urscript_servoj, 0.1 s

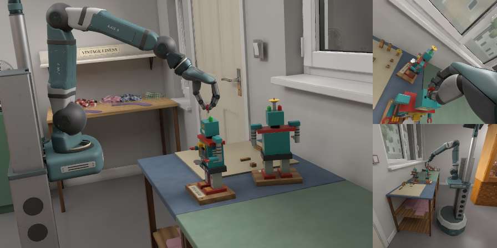R joints 29 -3 118 24 1, 488 -219 299, 5 -2 -100, 87 -49 5, 5, tips 15 36 124, 24 57 125, 6 56 125. Torso joints 558. Base. Camera -36 -1516 557, 32 92 -22, 94 -34 -8
servoj([0.5047, -0.0439, 2.0658, 0.4255, 0.0096])
rq_move(242)
set_thumb([0.015, 0.036, 0.124])
set_index([0.024, 0.057, 0.125])
set_middle([0.006, 0.056, 0.125])
set_torso([0.558])
set_base([0.000, 0.000, 0.0000])

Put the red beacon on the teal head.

servoj([0.5249, -0.0558, 2.0718, 0.4387, -0.0029])
rq_move(255)
set_thumb([0.017, 0.050, 0.119])
set_index([0.022, 0.049, 0.122])
set_middle([0.005, 0.049, 0.122])
set_base([0.000, 0.000, 0.0002])
